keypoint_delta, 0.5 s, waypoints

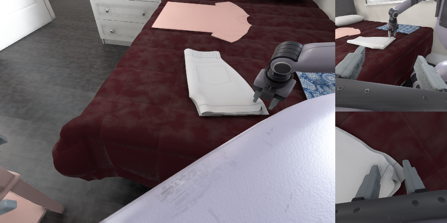R 330 434 436, 21 94 25, 78 -1 -63, 44. L -244 249 108, 87 7 49, 46 26 -85, 94. Camera 467, 0 74 67, 100 0 0

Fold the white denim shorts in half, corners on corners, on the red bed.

R522500482459501529540499470 L500500500
